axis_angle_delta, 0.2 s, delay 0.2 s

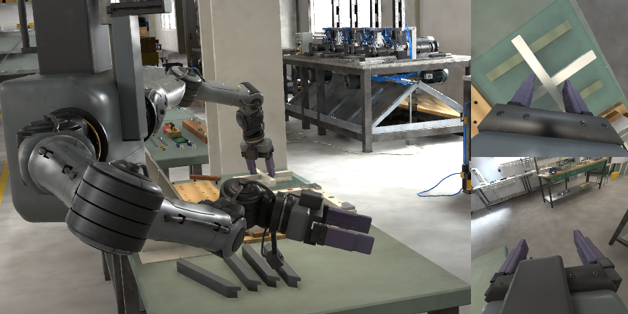R 536 -203 215, 97 0 -26, 0 -100 0, 94. L 241 919 61, 12 31 -94, 94 -34 0, 56. Base. Camera 509 -1308 575, -15 97 -20, 99 14 -6

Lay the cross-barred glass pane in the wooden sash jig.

right position: 0.0 0.2 0.0; rotation: 0.99 0.06 0.09 0.1
left position: 0.0 0.2 2.4; rotation: 0.97 -0.18 0.16 0.4; gripper: 4.6
base: 0.0 0.0 0.0
